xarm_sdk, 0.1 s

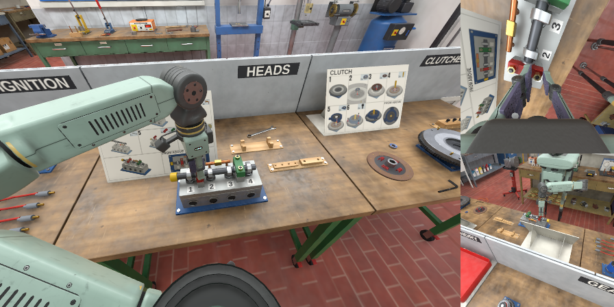R 580 17 156, 1 0 -100, -96 -28 -1, 21. Base. Head -10 44. Camera 237 -14 545, 71 -12 -69, -17 -98 0
arm.set_servo_cartesian([580.2, 17.2, 155.5, -179.7, 0.1, -74.0])
arm.set_gripper_position(147)
base.move(0.0, 0.0, 0.0)
head.move(-10.0, 44.0)

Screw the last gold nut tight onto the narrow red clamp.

arm.set_servo_cartesian([580.3, 17.3, 155.6, -179.7, 0.1, -76.5])
arm.set_gripper_position(0)
head.move(-9.9, 44.0)
